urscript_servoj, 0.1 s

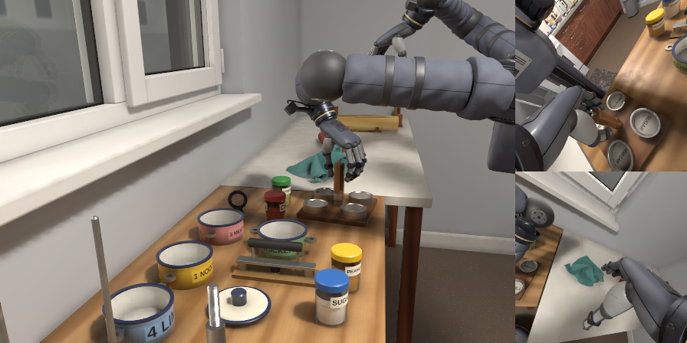R joints 119 37 -80 121 -93 98 -96, 431 -89 332, 0 0 -100, 100 0 0, 96, tips 15 -12 123, 21 106 124, 4 106 125, -13 107 122, -28 104 102. L joints 97 31 -106 91 125 -102 -130, 437 163 98, 0 0 -100, 99 -14 0, 38, tips 15 -20 124, 21 -73 126, 4 -73 125, -13 -73 122, -28 -75 110. Torso joints 603. Camera -39 1083 413, 60 -75 -28, -78 -62 -3
servoj([2.0783, 0.6421, -1.3893, 2.1158, -1.6150, 1.7120, -1.6810]) # right
rq_move(0) # right
set_thumb([0.015, -0.012, 0.123]) # right
set_index([0.021, 0.106, 0.124]) # right
set_middle([0.004, 0.106, 0.125]) # right
set_ring([-0.013, 0.107, 0.122]) # right
set_little([-0.028, 0.104, 0.102]) # right
servoj([1.7011, 0.5485, -1.8491, 1.5832, 2.1752, -1.7851, -2.2695]) # left
rq_move(155) # left
set_thumb([0.015, -0.020, 0.124]) # left
set_index([0.021, -0.073, 0.126]) # left
set_middle([0.004, -0.073, 0.125]) # left
set_ring([-0.013, -0.073, 0.122]) # left
set_little([-0.028, -0.075, 0.110]) # left
set_torso([0.603])

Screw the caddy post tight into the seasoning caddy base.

servoj([2.0785, 0.6405, -1.3895, 2.1155, -1.6150, 1.7124, -1.6801]) # right
servoj([1.6969, 0.5694, -1.8415, 1.5811, 2.1967, -1.7602, -2.2080]) # left
set_thumb([0.016, -0.021, 0.124]) # left
set_index([0.021, -0.074, 0.125]) # left
set_middle([0.004, -0.074, 0.125]) # left
